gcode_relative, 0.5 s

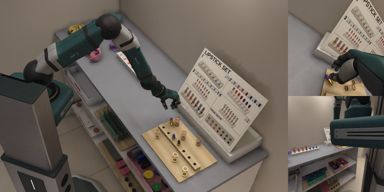R 395 -461 98, 0 -1 -100, 57 -82 1, 17, tips 15 31 124, 24 62 126, 7 63 125. Base. Camera -798 -753 1401, 66 24 -71, 35 -94 1

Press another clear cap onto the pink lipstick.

G91 G1 X-21.0 Y-47.1 Z-11.4 A0.3 B0.2 C-4.1 S25.9
